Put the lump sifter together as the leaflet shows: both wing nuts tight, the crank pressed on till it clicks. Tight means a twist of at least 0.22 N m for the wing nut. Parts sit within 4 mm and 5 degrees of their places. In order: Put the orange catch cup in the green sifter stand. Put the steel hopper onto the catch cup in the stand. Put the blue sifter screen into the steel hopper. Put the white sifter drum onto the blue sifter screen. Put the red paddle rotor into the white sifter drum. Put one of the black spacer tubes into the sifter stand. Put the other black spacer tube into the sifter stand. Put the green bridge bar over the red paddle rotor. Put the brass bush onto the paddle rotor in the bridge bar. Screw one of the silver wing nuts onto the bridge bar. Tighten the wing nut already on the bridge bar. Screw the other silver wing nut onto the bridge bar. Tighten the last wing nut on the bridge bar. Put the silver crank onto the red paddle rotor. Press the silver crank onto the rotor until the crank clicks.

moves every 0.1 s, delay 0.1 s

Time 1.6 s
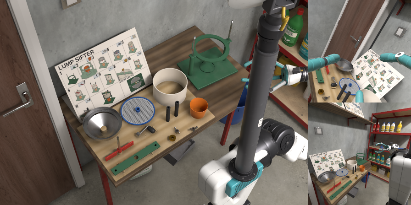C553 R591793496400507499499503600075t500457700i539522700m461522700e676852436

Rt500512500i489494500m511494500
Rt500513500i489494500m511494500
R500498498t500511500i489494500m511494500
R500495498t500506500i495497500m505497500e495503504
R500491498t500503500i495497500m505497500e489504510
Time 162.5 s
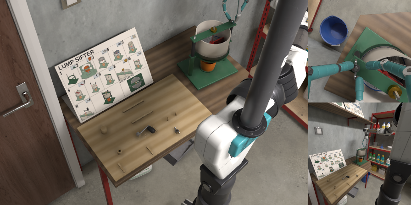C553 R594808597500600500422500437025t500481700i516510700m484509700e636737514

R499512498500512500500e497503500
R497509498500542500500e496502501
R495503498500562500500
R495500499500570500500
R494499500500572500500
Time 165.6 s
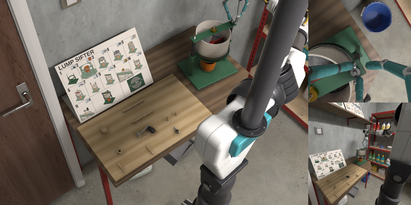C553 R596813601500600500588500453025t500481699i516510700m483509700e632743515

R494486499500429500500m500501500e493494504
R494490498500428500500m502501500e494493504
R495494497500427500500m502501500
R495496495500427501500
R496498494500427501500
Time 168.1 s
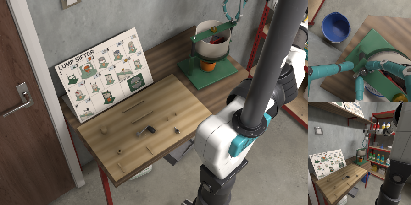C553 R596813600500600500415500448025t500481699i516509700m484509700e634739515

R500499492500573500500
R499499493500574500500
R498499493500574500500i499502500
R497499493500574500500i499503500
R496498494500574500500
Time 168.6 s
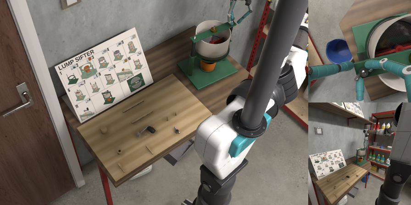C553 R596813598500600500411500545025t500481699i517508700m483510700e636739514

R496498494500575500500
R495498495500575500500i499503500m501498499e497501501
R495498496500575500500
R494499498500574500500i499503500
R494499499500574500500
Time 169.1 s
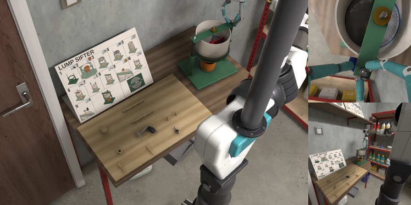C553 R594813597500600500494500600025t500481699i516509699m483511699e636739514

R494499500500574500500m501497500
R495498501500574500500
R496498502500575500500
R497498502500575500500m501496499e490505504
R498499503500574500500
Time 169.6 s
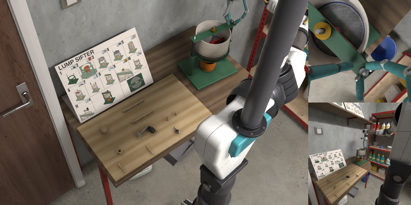C553 R592813598500600500577500564025t500481699i516510699m484510700e634741514

R499498503501574499500
R500498503501574499500
R501498503500571499500i500502500
R501498502500552500500e492501503
hold
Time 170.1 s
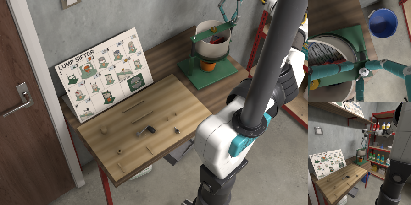C553 R592813600500600500595500467025t500481699i517508699m484510699e631743515

Rm500496500
Ri499505501m500495500
Ri499506501
Rm501494499
Ri499507501
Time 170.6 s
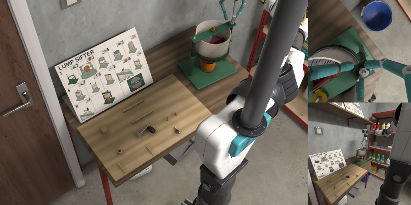C553 R592813601500600500583500445025t500481699i517507699m483511700e630743516

R499496496500488500500
R499491494500465500500i498508500m501493498
R499486493500443500500
R501484494501430500500
R502487495501425501500m502498500
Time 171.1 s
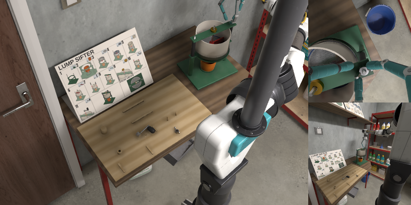C553 R592811600500600500598500482025t500481699i516513700m483505698e632741515

R503492497500423500500i500499500m500503501
R503496498500423500500i501496500m500505501
R502498499500423500500i501495500
R500498499500423500500e496497503
R499498499500423500500
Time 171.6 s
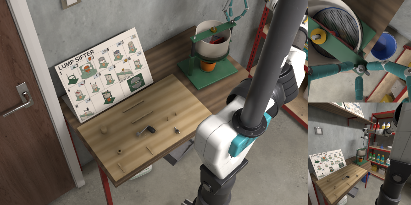C553 R593809599500600500563500577025t500481699i516510700m484509699e633740515

R498498499500422500500
R496498498500422500500
R496503497500435500500
R497510497500459500500
R499513498500494500500
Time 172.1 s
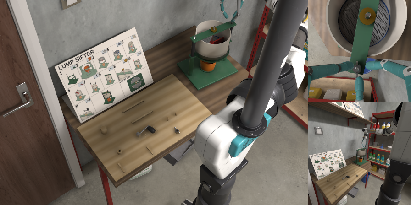C553 R592809599500600500467500594024t500481699i516510700m484509699e632739515

R501511501500530500500
R502506502500556500500e492504503
R503501503500570500500e492503503
R504499502500576500500
R505499501500577500500t500501500m496498501
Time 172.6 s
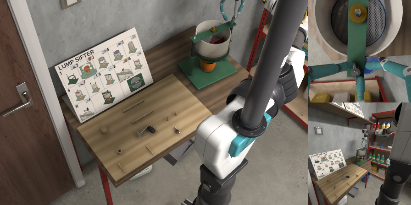C553 R592813601500600500507500600025t500480699i516510700m487512699e631741516

R504499500500566500500m494496501
R502499499500544500500t500504500
R500499499501523500500m491496502
R499499499501511500500t500505499m489495502
R499499499501506500500t500506498m488495502
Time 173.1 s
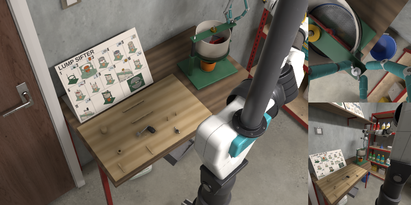C553 R594813601500600499577501564026t500478701i516510700m491514698e631742516

R499499499500505500500t500507498m487494502
R499499499500504500500m486494502
Rt500508498m485493502
Rm483493502
Rt500509498m483492502
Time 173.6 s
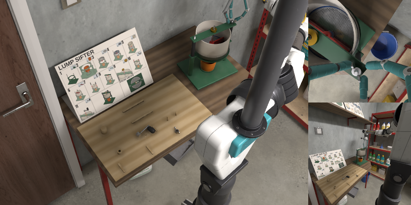C553 R594813601500600499580501560026t500479700i516510700m489514699e630742516

Rm483491502
Rm482490502
Rt500509498m481489502
Rm480488502
R500499498501502500500t500510498m480487502
R500499498501504500500m479487502
R501499497501507500500t500510497m481487501
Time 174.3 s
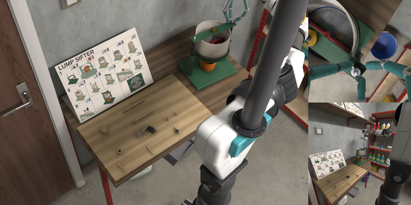C553 R594813602500600500580500560026t500480700i516510700m485512700e631742516

R501499497500509500500m480487501
R501499498500510500500t500511497m480486501
R500499497500508500500t500511497m480486501
R500499497
Rm479485501
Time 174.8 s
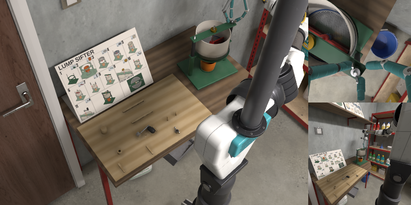C553 R594813602500600500585500553026t500479700i516510700m485512700e631742516

Rt500512497m479484501
Rt500513496m478484500
Rm478483500
hold
Rt500513496m477483500
R500499497500503500500t500514496m477482500
R500499497500506500500
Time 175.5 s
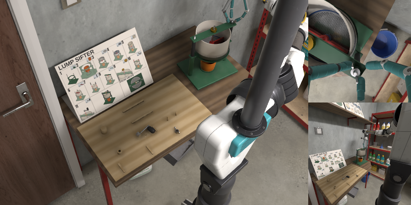C553 R594813602500600500585500553026t500479700i516510700m485512699e631742516

R500499497500508500500
R501499497500509500500t500515496m476481501
R500499497501508500500m476480500
Rt500515495m475480500
R500499497
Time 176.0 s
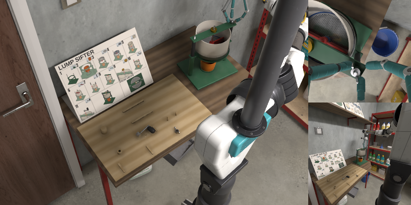C553 R594813602500600500589500546026t500480700i516510700m485512699e631742516

R500499497500503500500t500516495m474479500
Rm474478500
hold
hold
R500498497t500511496i505502500m468481499
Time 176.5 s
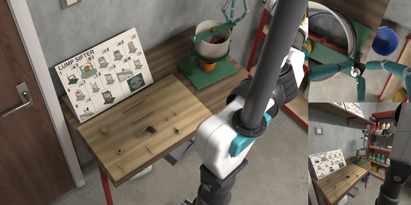C553 R594813602500600500589500545026t500480700i516510700m486512699e631742516

R500496497t500510496m467482499
R500486497t500509496i504502500m466482499
R498474494501501500500t500509496m466483499
R493466485504498500500e514488496
R487463473507493500500t500509497m469482499e528482489
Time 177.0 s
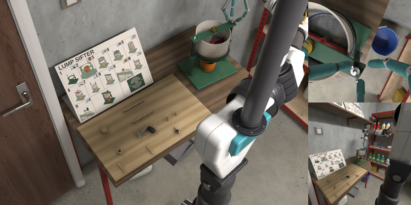C553 R594808601500600501589500546042t500485696i521512700m456497699e633741515

R480477458511487499500t500496502m507503501
R473494447515481499500t500490503m521510501
R468505438519476498500t500490503m522509501
R465511431521473498500m515508500
R464515428521470497500m508507500
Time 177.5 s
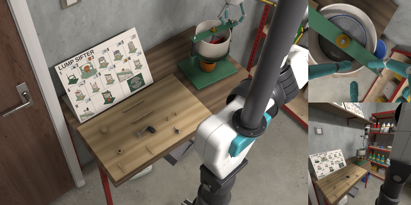C553 R585804586501598520577487562037t500477699i521512700m473506700e648733507

R463519428520468496500
R463523430516467495500
R464525433512466493500
R465528436504466491500
R466529440497465489500
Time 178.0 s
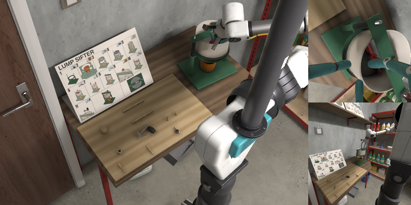C553 R570812560494590542541464583036t500476699i521512700m478512700e658725499

R466532443491465488500
R467534444488464488500
R467535445488464488500
R468535445489463489500
R467535445490464490500e473536512
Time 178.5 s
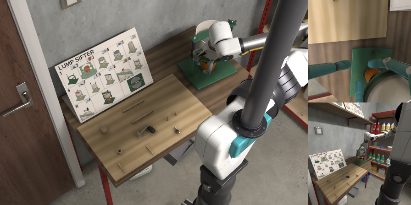C553 R555828534491596526485473595036t500476699i521512700m478512700e649740504

R467536445490464491500
R467536445490465491500
R467537445491465492500
R467537444492466493500
R467537444494467495500
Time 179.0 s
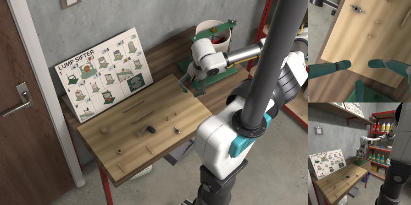C553 R543842514495599510442489581036t500476699i521512700m478512700e638754508

R468537444495469496500
R469538445496471496500e460537498
R474542454497475496500
R480546465497478497500
R488542479498485498500
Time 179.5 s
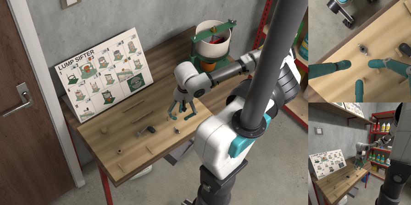C553 R530858492499600502414498551036t500476699i521512700m478512700e621771508

R494534489498491499500
R498521496
hold
hold
hold
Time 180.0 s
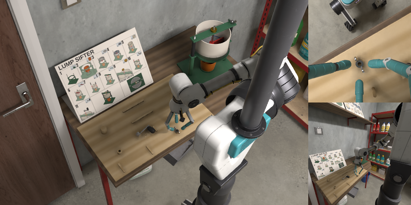C553 R528869489500600500409500541036t500476699i521512700m478512700e615777506

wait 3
R500499499
hold
hold
R500507500
R500514500501499500500
R500521499
R500523499
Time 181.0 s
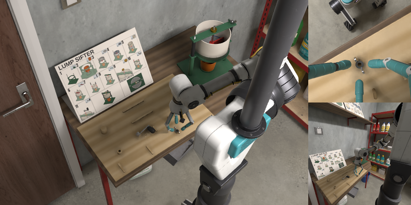C553 R528872489500600500409500541036t500476699i521512700m478512700e615778506

R501521498
R500516499
R500509499
hold
R500501498
